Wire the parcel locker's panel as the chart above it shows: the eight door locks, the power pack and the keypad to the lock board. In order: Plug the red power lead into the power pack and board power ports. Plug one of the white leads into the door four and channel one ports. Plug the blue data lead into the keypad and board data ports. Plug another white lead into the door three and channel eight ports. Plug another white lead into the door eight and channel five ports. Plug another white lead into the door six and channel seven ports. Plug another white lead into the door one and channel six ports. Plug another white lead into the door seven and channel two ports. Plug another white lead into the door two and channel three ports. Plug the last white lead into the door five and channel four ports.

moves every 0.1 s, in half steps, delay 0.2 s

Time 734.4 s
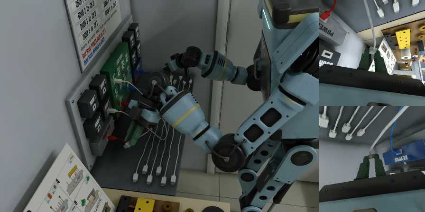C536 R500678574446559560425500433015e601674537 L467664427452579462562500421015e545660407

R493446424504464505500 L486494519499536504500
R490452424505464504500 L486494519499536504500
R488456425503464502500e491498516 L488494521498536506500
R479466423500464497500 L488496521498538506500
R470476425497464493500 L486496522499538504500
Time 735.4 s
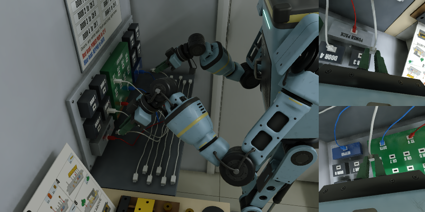C536 R486659536423562517479500402015e592672538 L460660438431572502497500400015e548659393

R429504510497500488500 L462500515500516503500
R450502511499500492500 L466502510
R470500508 L476500505
L490500503
hold
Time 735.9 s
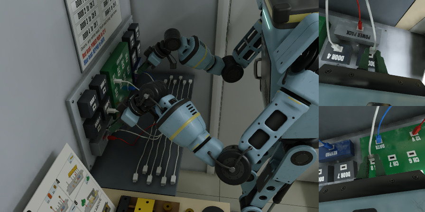C536 R468660537432572512482500402015e571663538 L451660442431571513481500402015e544656391

L500498500
R500500500
hold
R497500500 L497502500
R489502502 L485502504
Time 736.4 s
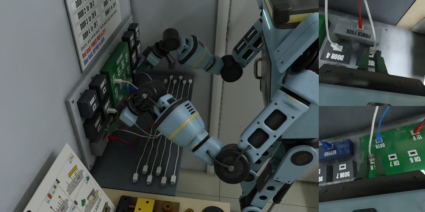C536 R467660538432572512482500402015e570662538 L451660442431571513481500402015e543655392

R479502502 L474502506
R479502502 L474502506
R483502503 L480502503
R483500503 L483500503
R479502505 L480502503
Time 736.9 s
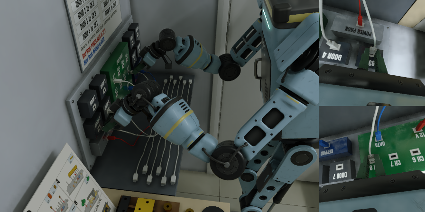C536 R464661538432572513482500402015e568661539 L446661443431571513481500402015e541654394

R474502506 L475502504
R471502506 L472502505
R475502504
L483502503
hold
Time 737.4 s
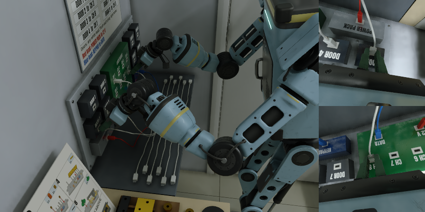C536 R462660538433573512482500402015e565658539 L443661444432572513482500402015e538652396

hold
R486502502 L489502502
R494502501499500504512 L494502501500500503512
R496502502 L497502500
hold
R503502500
